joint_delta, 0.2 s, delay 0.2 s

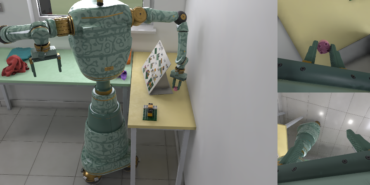R joints 112 77 -90 114 151 -133 87, 361 -391 527, 1 0 -100, 0 -100 0, 110. L joints 37 87 -98 99 91 -25 -42, 207 483 116, 9 -16 -98, -86 -51 1, 30. Torso joints 477. Base. Camera 1621 -495 1233, -74 36 -57, 42 91 2

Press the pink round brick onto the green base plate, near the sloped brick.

L535443500578389376439470 B500500500
